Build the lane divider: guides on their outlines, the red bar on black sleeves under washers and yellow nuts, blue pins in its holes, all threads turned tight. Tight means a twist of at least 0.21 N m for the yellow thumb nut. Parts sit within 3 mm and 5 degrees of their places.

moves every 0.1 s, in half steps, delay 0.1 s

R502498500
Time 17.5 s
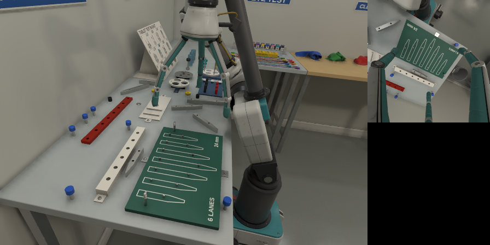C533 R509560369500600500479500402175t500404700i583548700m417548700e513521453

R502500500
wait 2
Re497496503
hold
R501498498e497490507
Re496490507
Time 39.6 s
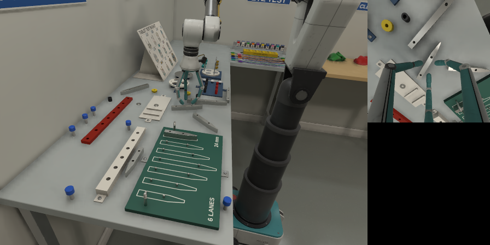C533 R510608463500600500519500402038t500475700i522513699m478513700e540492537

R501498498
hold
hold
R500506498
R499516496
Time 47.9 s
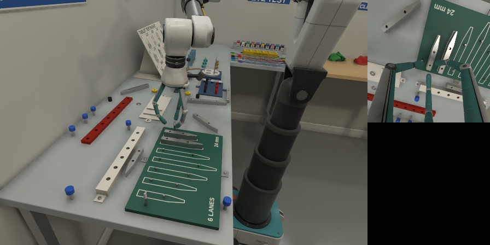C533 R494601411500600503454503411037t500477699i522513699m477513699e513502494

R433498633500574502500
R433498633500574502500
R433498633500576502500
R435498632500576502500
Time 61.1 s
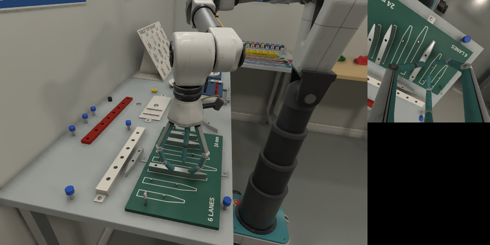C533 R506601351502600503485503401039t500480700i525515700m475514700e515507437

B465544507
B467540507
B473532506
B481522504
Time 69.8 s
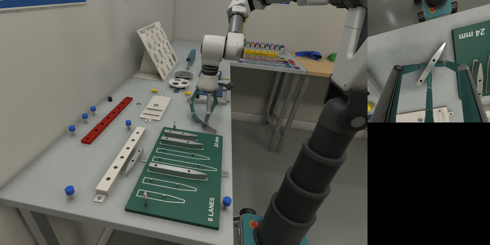C533 R527615434501600500419501441024t500488701i518513700m482513700e566506507

R479426437502484500500t500518493i498488498m503489500
R465436405502476500500t500520492i498486498m503486499
R459458384502472500500i497484497m503484496e407482419
R453478371502468500500e401492402
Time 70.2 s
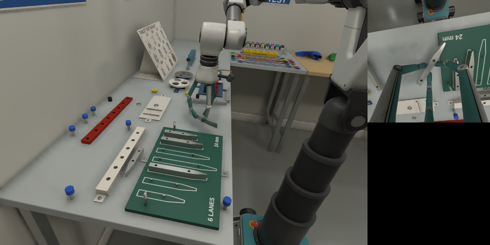C533 R522604423500600501426501433023t500489700i518512700m482512702e559502502

R452490367502466500500e405498391
R452494367502466500500e414502387
R452494367500466500500e426506388
R452496367500466500500e433504382
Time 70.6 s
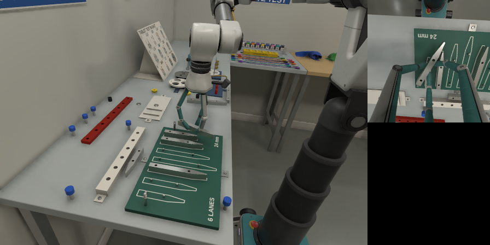C533 R514603400501600503441503419023t500488701i518511700m483511701e542501483

R452496367500466500500
R453496369500466500500
R453494369500468500500
R453496369500468500500
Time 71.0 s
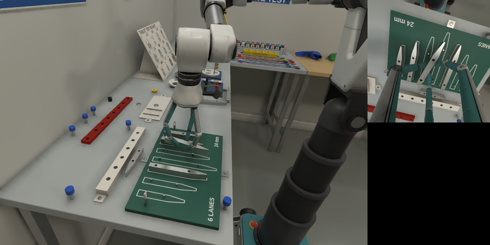C533 R505603377501600503459503409023t500488701i518511700m483511700e531502461

R456500373500468500500e476512372
R461508386500472500500e485512382
R468516407500478502500e493516401
R480524439500486502500e499520433
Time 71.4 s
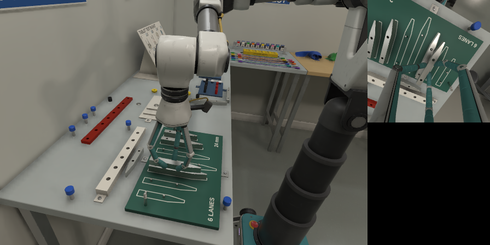C533 R497604355502600504477504403023t500488701i518511700m483511700e526504438

R488524466500492502500e503520460
R497516486e502512483
Re501504494
hold
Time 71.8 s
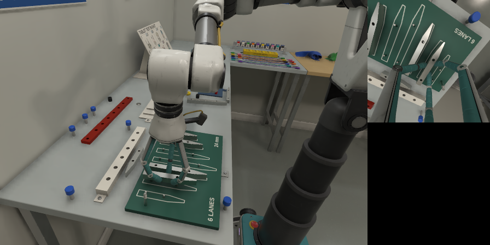C533 R495608349501600504482504402023t500488701i518511700m483511700e526508428

hold
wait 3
R502498501
R503502503501500504500
R503504503
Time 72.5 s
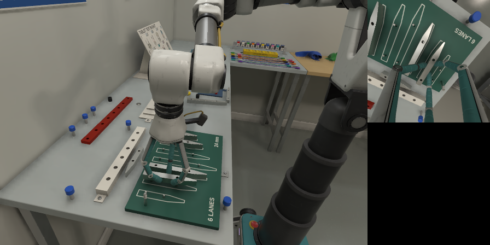C533 R495608349500600504482504402023t500488701i518511700m483511700e526508428

R502508501
R504508499
R502510500
R501510498
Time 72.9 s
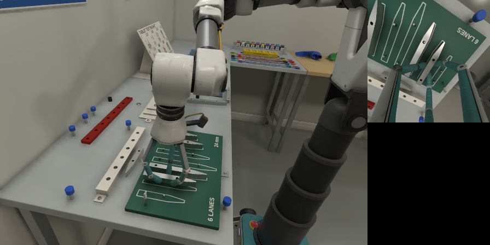C533 R495610350499600504481504402023t500488701i518511700m483511700e526508429

R502510500
R502508500
hold
hold
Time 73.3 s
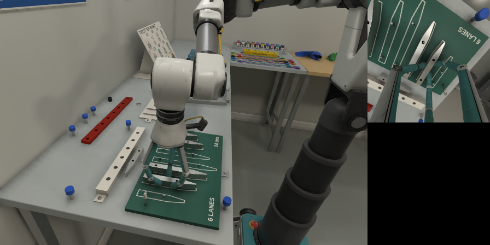C533 R495612350499600504482504402023t500488701i518511700m483511700e526510429

hold
Rt500490500i509505500m491505500
Rt500492499i511507500m489507500
Rt500493498i512507500m488507500
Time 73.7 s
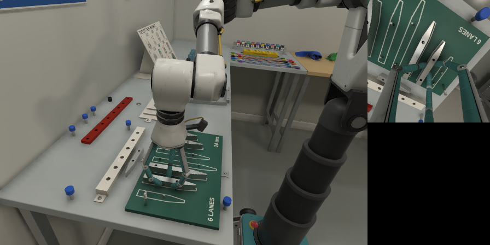C533 R495612350499600504482504402025t500487700i519511700m482512700e526510429

Rt500495500i508505500m493504500
R501500498t500499500i501500499m499500499
Rt500502501i497498500m502498500
Rt500504500i496497500
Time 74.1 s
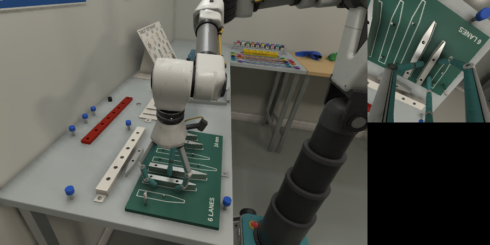C533 R495612350499600504482504402049t500478700i531518700m471518700e526510429

Rm502498500
hold
hold
R504480501t500493500i495497500m505497500
R507460511
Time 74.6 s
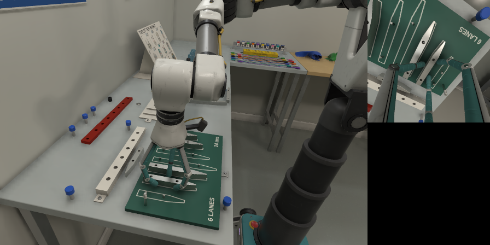C533 R495613350499600504482504402041t500482700i527516700m473516700e526510428

R513440540
R526436574e501452590
R534450609498498500500e510458621
R540472628498496500500e521468635
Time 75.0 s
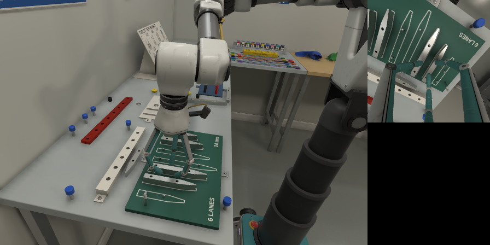C533 R497604356498600504482504402038t500475700i522513700m478513700e526505437

R545488637500496498500e532480638
R547496637500496498500e539482631
R545498637500496498500
R546498635500496498500
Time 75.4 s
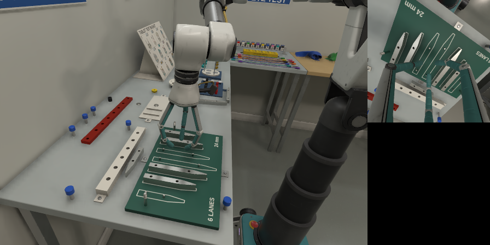C533 R503601380498600503484503401038t500475700i522513700m478513700e531500461

R545498637500496498500
R544498636500496498500e578486621
R545500637500496498500e584482614
R544498636500496498500
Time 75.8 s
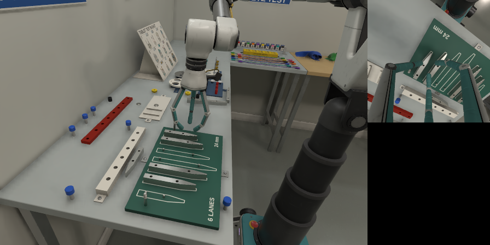C533 R511601405499600502486502401038t500475700i522513700m478513700e542497484

R546498635500496498500
R544498636500496500500
R546498635500496500500e620486593
R545498637502496500500e622488580
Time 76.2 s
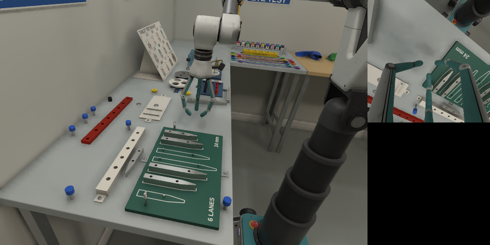C533 R518601429499600501489501401038t500475700i522513700m478513700e560495503

R545498637501496498500e628490573
R545500637500496498500e632494564
R544502636500496500500e634496555
R543504632500496500500e625498543
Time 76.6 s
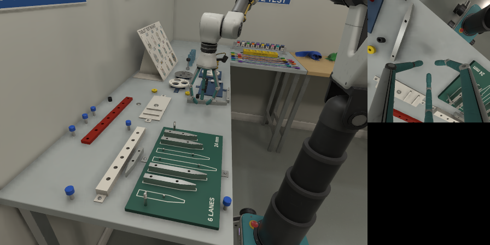C533 R526601454500600500491500400038t500475700i522513700m478513700e582493517

R540514616500496500500
R530526594
R520534559502498500500
R509534531e521520503
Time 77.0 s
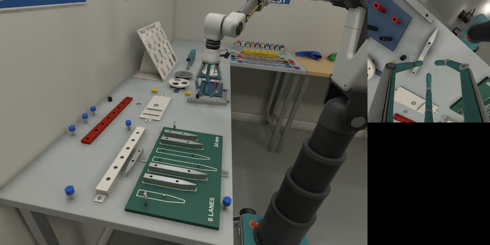C533 R532604475499600499494499400038t500475700i522513700m478513700e602493523

R505522511
hold
hold
hold
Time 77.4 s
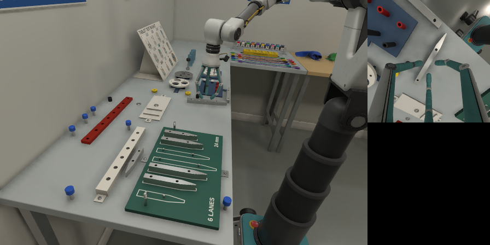C533 R534608480500600500494500400038t500475700i522513700m478513700e604496524

hold
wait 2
R501506496
R501516496
R501528496
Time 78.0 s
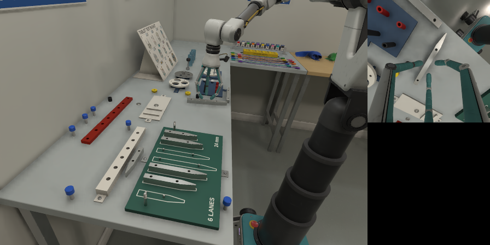C533 R534609480500600500494500400038t500475700i522513700m478513700e603496524

R501532498
R501528498
R501520498
R501510498
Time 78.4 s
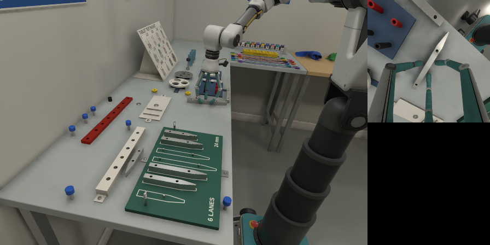C533 R533615480500600500494500400038t500475700i522513700m478513700e601498523

hold
hold
hold
Rt500511501i495497500m505497500
Rt500509501
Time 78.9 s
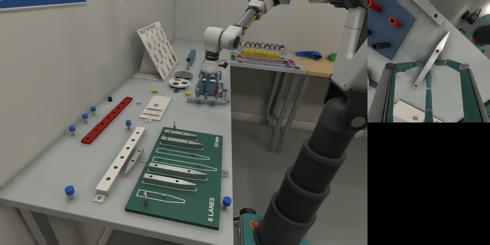C533 R534616480500600500494500400038t500475700i522513700m478513700e601498523

Rt500510501
Rt500513499
R501498496t500514498
Rt500516496m500498499
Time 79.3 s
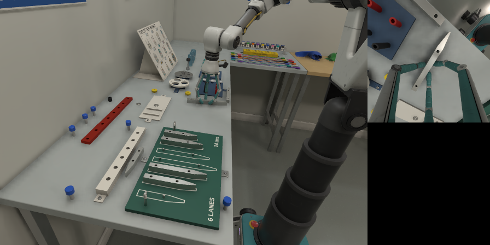C533 R534616480500600500494500400024t500485702i517511700m483511700e601498523

Rt500519493i499496499m500495498
Rt500520492i499492498m500492497
Rt500520492i499488497m500488497
Rt500520492i499483497m501483498
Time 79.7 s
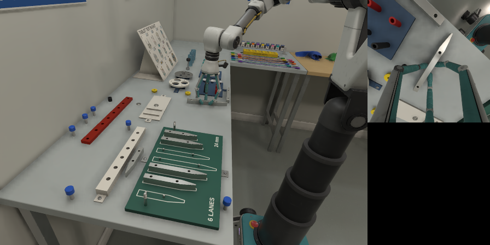C533 R533616480500600500494500400024t500491700i517515700m482515699e601498523

Ri497482497m503481498
hold
hold
R501478498
R501456494
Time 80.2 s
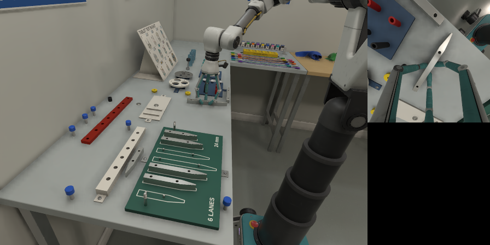C533 R534616479500600500494500400023t500490701i517513699m482512700e601498523

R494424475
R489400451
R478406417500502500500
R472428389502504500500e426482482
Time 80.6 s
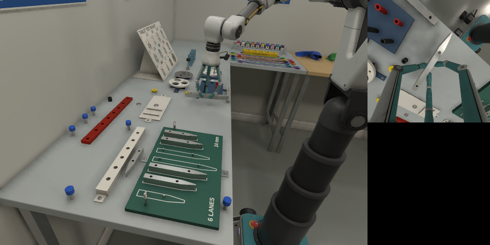C533 R532603475499600500494500400023t500489701i517512699m482512700e602496523

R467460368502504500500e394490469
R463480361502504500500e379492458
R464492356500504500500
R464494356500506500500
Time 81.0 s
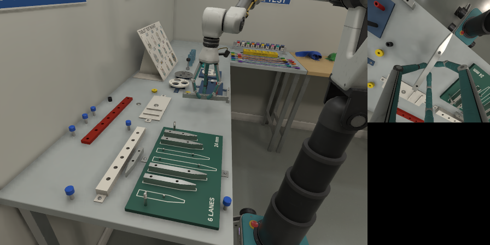C533 R526597453500600501492501400023t500489701i517512699m482512700e585494518

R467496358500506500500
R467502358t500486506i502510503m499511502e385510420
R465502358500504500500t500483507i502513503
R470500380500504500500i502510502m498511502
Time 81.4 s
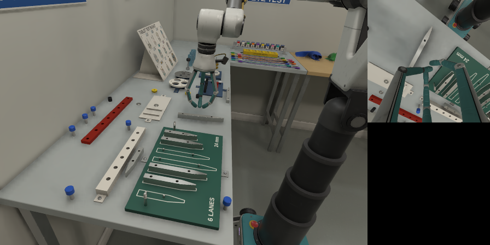C533 R520597428500600502489502401009t500501697i516504699m484504699e562495505

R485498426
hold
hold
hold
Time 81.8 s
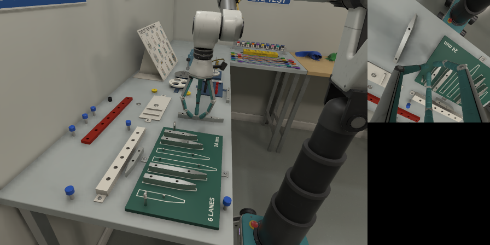C533 R517597415500600502487502401017t500494700i517510700m483510700e550496494

R502486500t500490500i497498500m503499500
R501472498t500484500i502501500m498501500
R501452496498500500500t500484500i506503500m495503500
R501444498m494503500
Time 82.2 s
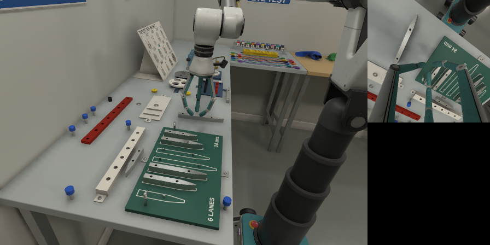C533 R517594416500600502487502401026t500481700i517510700m483510700e551496495

R501448498498500500500
R501462498498500500500
R501478498
hold
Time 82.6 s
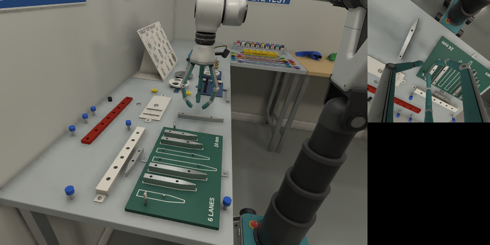C533 R517586415500600500487500401037t500475700i522513700m478513700e552491496

hold
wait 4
R506498515
R511498538
R520498577
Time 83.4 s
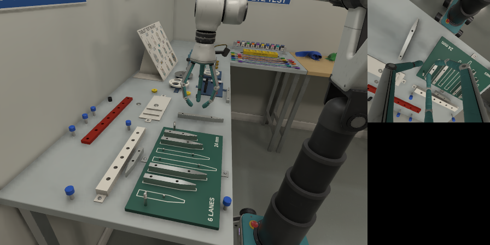C533 R517586416500600500487500401037t500475700i522513700m478513700e553491497

R527506607500502500500e589496574
R529538614
R527572598
R520596567
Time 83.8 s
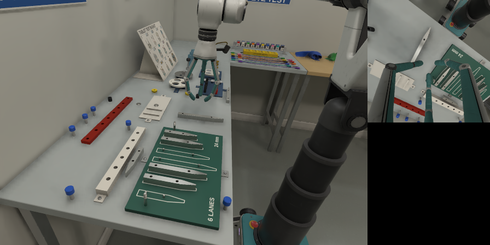C533 R520588432500600500486500401037t500475700i522513700m478513700e566491508

R511598537
R505580513
R503556503
R502528500
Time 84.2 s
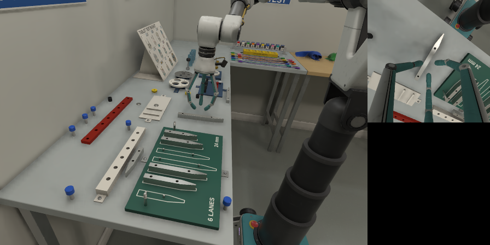C533 R523604442500600500486500401037t500475700i522513700m478513700e572499512

hold
hold
hold
hold
R501498498
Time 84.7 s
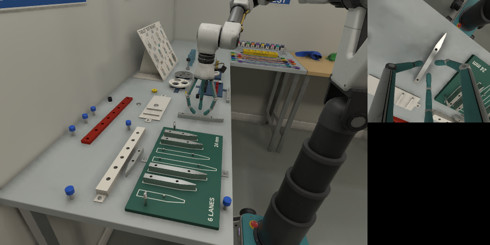C533 R523608442500600500486500401037t500475700i522513700m478513700e572501511

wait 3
R501506498
R501516498
R501528498e497512497
R501534498e497514497
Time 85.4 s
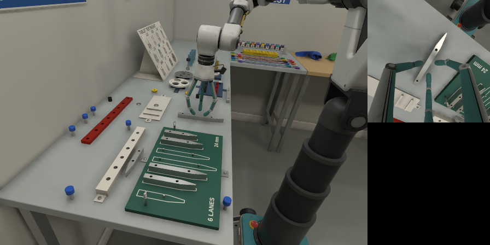C533 R523610442500600500486500401037t500475700i522513700m478513700e572502511

R501530498e497512497
R501522498e500510498
R501512498
hold
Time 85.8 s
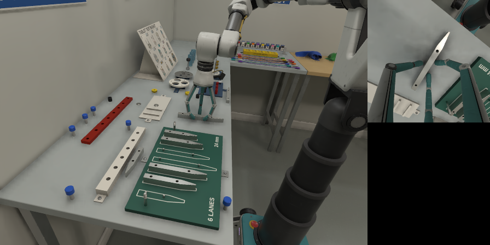C533 R523615442500600500486500401037t500475700i522513700m478513700e570504510

hold
hold
Rt500511500i495497500m505497500
Rt500509501
Rt500510501i496498500
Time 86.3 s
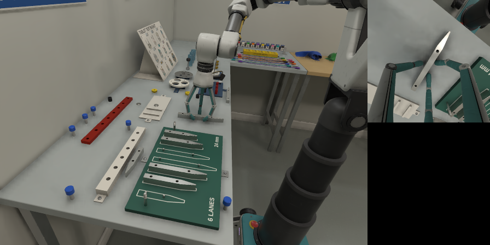C533 R523616442500600500486500401034t500478700i521512700m479512700e570505510

Rt500511500
Rt500512499
Rt500515497
Rt500519494i499496499m500497499
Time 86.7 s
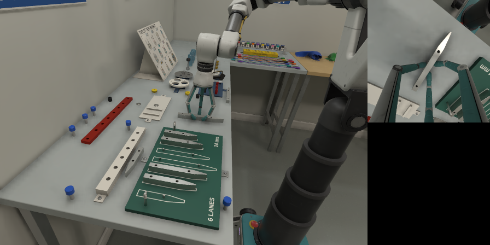C533 R523616442500600500486500401024t500487702i518512700m483512700e570504510

Rt500520492i499493499m500494498
R501498498t500519492i498489498m500489497
Rt500519492i498484497m500484497
Rt500519492i497481497m502482497
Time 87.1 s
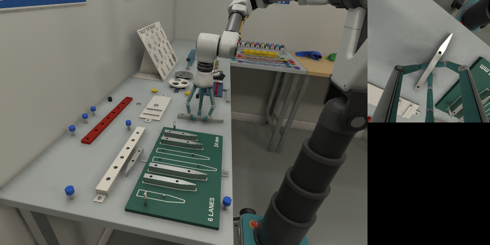C533 R523616442500600500486500401024t500491701i518515700m482515699e570505510

hold
hold
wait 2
R502496501
hold
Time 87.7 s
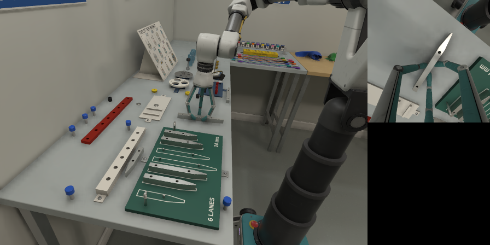C533 R523616442500600500486500401023t500489701i517512700m482512699e570505510

hold
hold
hold
R501480496
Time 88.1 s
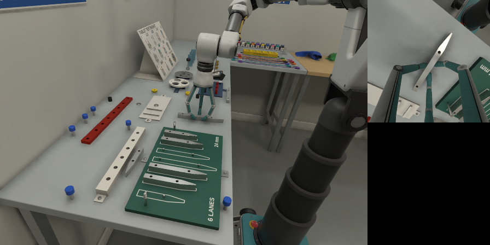C533 R523616442500600500486500401023t500489701i517512700m482512699e571504510

R500458492
R494426475
R491406451
R480414414502502500500e443464466
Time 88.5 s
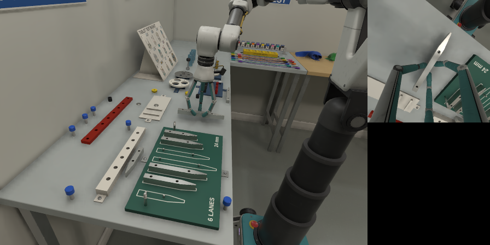C533 R522608440500600500486500401023t500488701i517512700m482512699e571502511

R474438387e414474440
R467466368504502499500
R465482360
R469492357502502500500
